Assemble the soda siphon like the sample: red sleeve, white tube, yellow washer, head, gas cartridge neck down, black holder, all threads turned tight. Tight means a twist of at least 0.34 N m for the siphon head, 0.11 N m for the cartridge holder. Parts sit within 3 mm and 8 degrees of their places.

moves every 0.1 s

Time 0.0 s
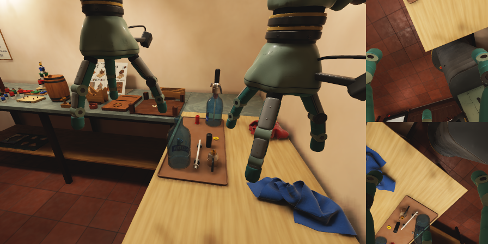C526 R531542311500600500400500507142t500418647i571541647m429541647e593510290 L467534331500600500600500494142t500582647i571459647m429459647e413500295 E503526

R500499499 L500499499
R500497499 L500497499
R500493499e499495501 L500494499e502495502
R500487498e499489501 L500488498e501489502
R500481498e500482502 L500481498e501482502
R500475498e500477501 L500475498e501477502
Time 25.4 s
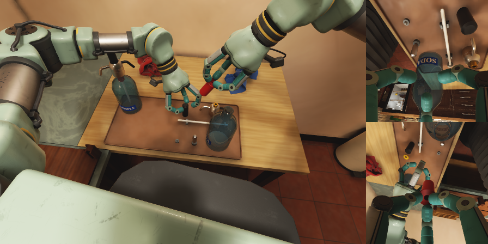C557 R520584333458590512453490412012t500484644i510506643m488507644e605551294 L504629346534590474497529596036t500526632i522487633m478487632e415563335 E514557

R539507491489507468500 L532556524513520528500
R535517491491507470500 L524559518510518525500
R528526493493506474500 L517559510508515520500
R516530495495505481500 L508551502506510514500
R506527497497503488500 L503540497504506508500
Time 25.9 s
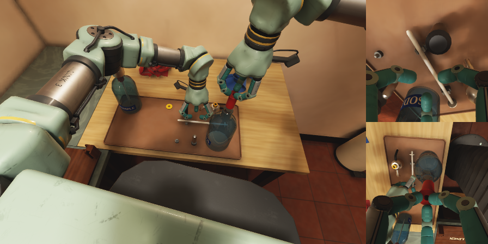C557 R533593330495600503443499418012t500484644i510506643m488507644e599537297 L511653352500598482512518598036t500526632i522487633m478487632e449567339 E514557

R500517498 L499523496
hold
L499502498
hold
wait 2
R500499499
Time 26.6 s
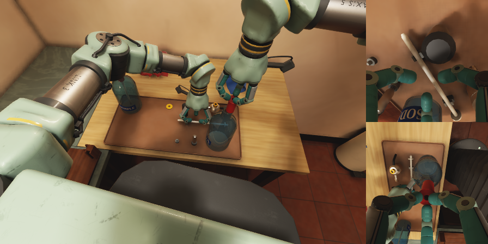C557 R533596330498600502443500418012t500484644i510506643m487507644e597538298 L511658352498599483513517598036t500526632i522487633m478487632e452570339 E514557

hold
R500498498 L498498499
hold
R499498498
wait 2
R498499496508500501500
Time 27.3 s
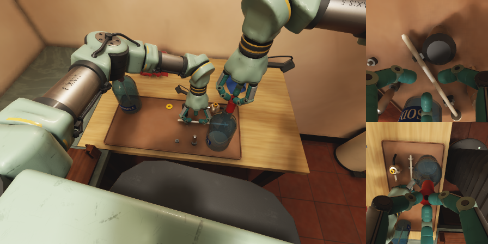C557 R533596330498600502443500418012t500484644i510506643m487507644e597538298 L511658352498599483513517598036t500526632i522487633m478487632e452570339 E514557

R497499494516500502500
R498501490521500503500
R499503490521500503500
R500504492515500503500
R500504495
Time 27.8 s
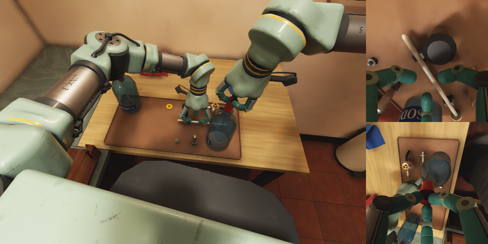C557 R532597328495596526443519420005t500487643i507504641m491505643e603541295 L511658352498599483513517598036t500526632i522487633m478487632e452570339 E514557

R500502497t500516492i483490488m520489486
R500501497m517492489
R500500496499500500500t500492506i508506508m493506507
Rt500495505i506505507m496504506
Rt500497504i504504506m497503505
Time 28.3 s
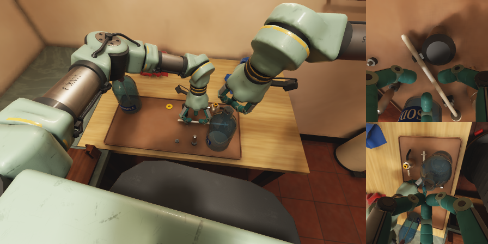C557 R532598327494596528442520421006t500487645i508504644m491505645e604542294 L511658352498599483513517598036t500526632i522487633m478487632e452570339 E514557

Rt500502501i499500502m501500501
Rt500504500m504498500
Rt500505500i496498500m504498500
Rt500504500i496498500m504498500
Rt500504500i496498500m504498500
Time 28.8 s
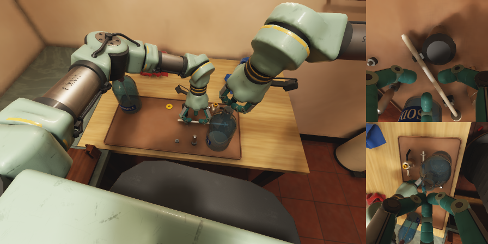C557 R533598327494596528442519421001t500491647i507504647m493504647e604542294 L511658352498599483513517598036t500526632i522487633m478487632e452570339 E514557

Rt500505500
Rt500504498i494497497m506497497
Rt500505497i493496496m507496496
Rt500505497
Rt500505498
R499497499
